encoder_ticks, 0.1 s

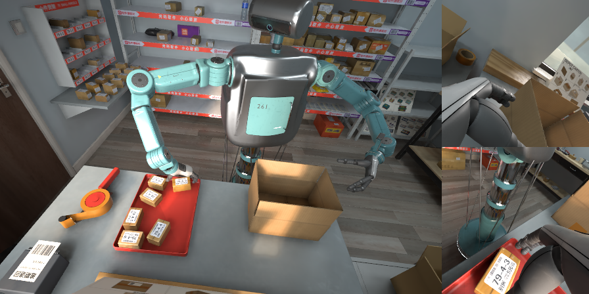R joints 84 79 -121 99 116 -58 -88, 257 -409 73, -19 -19 -96, -9 98 -18, 96, tips 15 -11 123, 21 105 124, 4 105 125. L joints 7 66 -22 103 129 -39 17, 412 238 228, -14 -96 -26, -96 6 27, 96, tips 15 12 123, 21 -106 124, 4 -106 126. Torso joints 459. Base. Camera 864 -359 797, -74 15 -66, 14 99 6
3002,2949,667,3172,3365,1390,1051,96,15,-11,123,21,105,124,4,105,125,2131,2796,1798,3224,3515,1604,2240,96,15,12,123,21,-106,124,4,-106,126,459,0,0,2048

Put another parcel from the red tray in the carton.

2944,2901,656,3117,3398,1449,1005,96,15,-11,123,21,105,125,4,105,125,2128,2798,1800,3226,3516,1605,2238,96,15,12,123,21,-105,124,4,-106,126,460,0,0,2048
